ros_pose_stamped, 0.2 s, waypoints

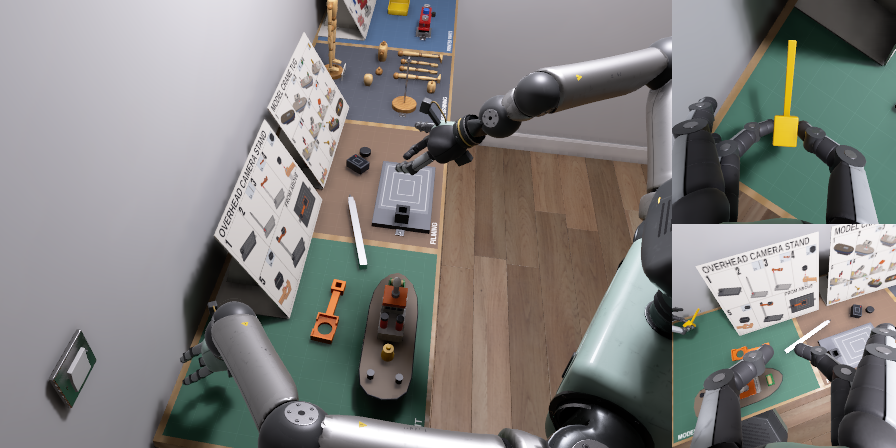R 590 -230 388, 70 11 -70, 17 -99 1, 24, tips 0 -21 145, 23 98 133, 0 20 146, -23 102 129. L 728 226 86, 35 -19 -92, -57 -82 -5, 21, tips 0 22 144, 23 -81 144, 0 -16 146, -23 -84 143. Base. Camera 157 649 1188, 40 -57 -72, -82 -58 1
right_pose: {position: {x: 0.5901, y: -0.2302, z: 0.3878}, orientation: {x: -0.920, y: -0.079, z: -0.384, w: 0.029}}
right_gripper: {position: 0.0235}
right_thumb: {thumb_x: 0.0000, thumb_y: -0.0214, thumb_z: 0.1450}
right_index: {index_x: 0.0230, index_y: 0.0981, index_z: 0.1331}
right_middle: {middle_x: 0.0000, middle_y: 0.0198, middle_z: 0.1460}
right_ring: {ring_x: -0.0230, ring_y: 0.1024, ring_z: 0.1293}
left_pose: {position: {x: 0.7282, y: 0.2257, z: 0.0860}, orientation: {x: 0.932, y: -0.299, z: 0.200, w: 0.039}}
left_gripper: {position: 0.0206}
left_thumb: {thumb_x: 0.0000, thumb_y: 0.0219, thumb_z: 0.1442}
left_index: {index_x: 0.0230, index_y: -0.0808, index_z: 0.1442}
left_middle: {middle_x: 0.0000, middle_y: -0.0164, middle_z: 0.1459}
left_ring: {ring_x: -0.0230, ring_y: -0.0841, ring_z: 0.1430}
base: {forward: 0.0000, left: 0.0000, turn_left: 0.000}

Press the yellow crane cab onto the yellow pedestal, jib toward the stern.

right_pose: {position: {x: 0.5899, y: -0.2289, z: 0.3880}, orientation: {x: -0.920, y: -0.079, z: -0.384, w: 0.029}}
right_gripper: {position: 0.0242}
right_thumb: {thumb_x: 0.0000, thumb_y: -0.0219, thumb_z: 0.1448}
right_index: {index_x: 0.0230, index_y: 0.1017, index_z: 0.1296}
right_middle: {middle_x: 0.0000, middle_y: 0.0205, middle_z: 0.1458}
right_ring: {ring_x: -0.0230, ring_y: 0.1022, ring_z: 0.1296}
left_pose: {position: {x: 0.7279, y: 0.2265, z: 0.0858}, orientation: {x: 0.932, y: -0.299, z: 0.200, w: 0.039}}
left_gripper: {position: 0.0056}
left_thumb: {thumb_x: 0.0000, thumb_y: 0.0016, thumb_z: 0.1364}
left_index: {index_x: 0.0230, index_y: -0.0805, index_z: 0.1443}
left_middle: {middle_x: 0.0000, middle_y: 0.0136, middle_z: 0.1309}
left_ring: {ring_x: -0.0230, ring_y: -0.0889, ring_z: 0.1394}
base: {forward: 0.0011, left: -0.0035, turn_left: 0.005}
